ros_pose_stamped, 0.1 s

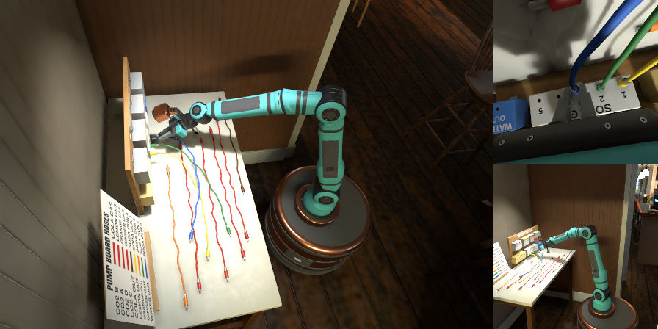R 849 -335 83, 82 -7 -57, 9 100 0, 13. Camera 907 649 1229, -28 -52 -81, -94 31 12
pose: {position: {x: 0.8490, y: -0.3350, z: 0.0832}, orientation: {x: 0.039, y: 0.886, z: -0.019, w: 0.463}}
gripper: {position: 0.0135}

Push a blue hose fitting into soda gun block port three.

pose: {position: {x: 0.8541, y: -0.3365, z: 0.0837}, orientation: {x: 0.037, y: 0.887, z: -0.018, w: 0.460}}
gripper: {position: 0.0004}
